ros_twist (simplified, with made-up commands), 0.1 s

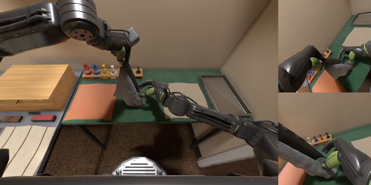R 464 -5 99, 22 84 -50, 97 -25 1, 30, tips 15 24 124, 23 69 126, 6 70 126, -10 41 66, -21 39 60. L 440 53 275, 5 -2 -100, -91 41 -5, 0, tips 6 -48 122, 19 -44 123, 6 -45 62, -10 -43 56, -22 -42 51. Base. Head 0 52. Camera 98 0 545, 62 0 -79, 0 -100 0

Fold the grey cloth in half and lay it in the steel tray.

right_twist: {linear: {x: 0.018, y: 0.028, z: -0.013}, angular: {x: 0.00, y: 0.00, z: 0.00}}
right_gripper: {position: 0.031}
right_thumb: {thumb_x: 0.000, thumb_y: 0.000, thumb_z: 0.000}
right_index: {index_x: 0.000, index_y: 0.000, index_z: 0.000}
right_middle: {middle_x: 0.000, middle_y: 0.000, middle_z: 0.000}
right_ring: {ring_x: 0.000, ring_y: 0.000, ring_z: 0.000}
right_little: {little_x: 0.000, little_y: 0.000, little_z: 0.000}
left_twist: {linear: {x: 0.000, y: 0.000, z: 0.000}, angular: {x: 0.00, y: 0.00, z: 0.00}}
left_gripper: {position: 0.000}
left_thumb: {thumb_x: 0.000, thumb_y: 0.000, thumb_z: 0.000}
left_index: {index_x: 0.000, index_y: 0.000, index_z: 0.000}
left_middle: {middle_x: 0.000, middle_y: 0.000, middle_z: 0.000}
left_ring: {ring_x: 0.000, ring_y: 0.000, ring_z: 0.000}
left_little: {little_x: 0.000, little_y: 0.000, little_z: 0.000}
cmd_vel: {linear: {x: 0.000, y: 0.000}, angular: {z: 0.00}}
head: {pan: 0.00, tilt: 0.00}
